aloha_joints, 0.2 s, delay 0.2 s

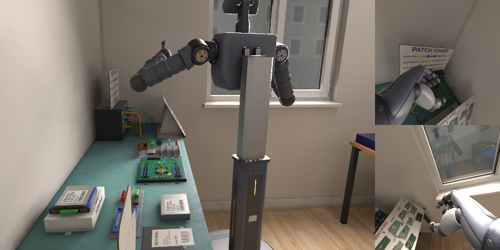R joints 14 31 4 134 43 -79 72, 510 -200 438, 34 74 -58, 91 -42 0, 26, tips 15 19 124, 15 75 125, 7 44 74, -10 40 66, -21 39 60. L joints 22 59 -12 130 21 -82 121, 557 344 458, 74 -34 -57, -42 -91 0, 39, tips 15 -20 124, 20 -74 125, 4 -74 125, -12 -75 122, -28 -76 109. Torso joints 925. Base. Camera -1296 744 577, 92 -31 -25, -32 -95 1
[0.378, 1.031, -0.214, 2.272, 0.363, -1.423, 2.112, 0.41, 0.015, -0.020, 0.124, 0.020, -0.074, 0.125, 0.004, -0.074, 0.125, -0.012, -0.075, 0.122, -0.028, -0.076, 0.109, 0.246, 0.537, 0.070, 2.333, 0.749, -1.372, 1.248, 0.27, 0.015, 0.019, 0.124, 0.015, 0.075, 0.125, 0.007, 0.044, 0.074, -0.010, 0.040, 0.066, -0.021, 0.039, 0.060, 0.925, 0.000, 0.000, 0.000]

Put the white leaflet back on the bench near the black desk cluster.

[0.375, 1.033, -0.212, 2.272, 0.363, -1.422, 2.113, 0.41, 0.015, -0.020, 0.124, 0.020, -0.074, 0.125, 0.005, -0.074, 0.125, -0.012, -0.075, 0.122, -0.028, -0.076, 0.109, 0.247, 0.536, 0.066, 2.334, 0.744, -1.372, 1.250, 0.27, 0.015, 0.018, 0.124, 0.015, 0.075, 0.125, 0.006, 0.044, 0.074, -0.010, 0.040, 0.066, -0.021, 0.039, 0.060, 0.925, 0.050, 0.006, 0.243]
